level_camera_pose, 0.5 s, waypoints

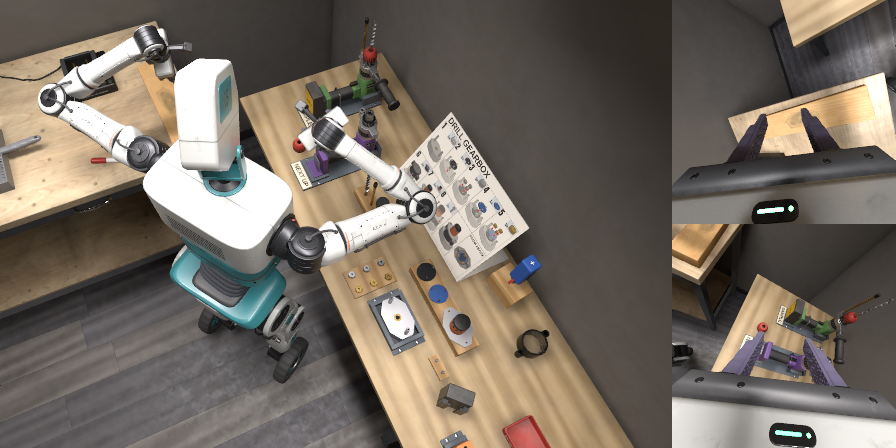R -4 1191 889, -11 73 67, 79 -35 50, 72. L -447 1257 1127, -2 90 44, 21 43 -88, 62. Base. Camera 1506, 4 90 43, 100 -4 0
R499798472489573567579465550072 L388814532498590544521543412062 B500500500

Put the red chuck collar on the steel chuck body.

R486838496496597525559482578072
